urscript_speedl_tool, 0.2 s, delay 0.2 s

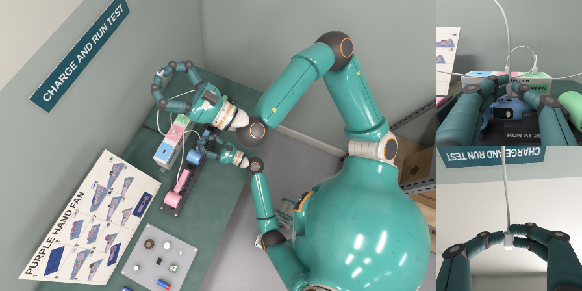R -123 407 304, -86 -30 41, -43 0 -90, 8, tips 0 -15 129, 12 8 130, -12 12 130. L -61 895 346, -91 -4 42, 42 4 91, 3, tips 0 11 145, 12 -8 146, -12 -10 147. Base. Camera 1012, 1 94 35, 100 -1 0

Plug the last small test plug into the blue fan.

speedl(in_tool([0.000, 0.000, 0.000, 0.00, 0.00, 0.00]), a=5) # right
rq_move(255) # right
set_thumb([0.000, 0.000, 0.000]) # right
set_index([0.000, 0.000, 0.000]) # right
set_middle([0.000, 0.000, 0.000]) # right
speedl(in_tool([-0.013, 0.000, 0.000, 0.00, 0.00, 0.00]), a=5) # left
rq_move(255) # left
set_thumb([0.000, 0.000, 0.000]) # left
set_index([0.000, 0.000, 0.000]) # left
set_middle([0.000, 0.000, 0.000]) # left
set_base([0.000, 0.000, 0.00])
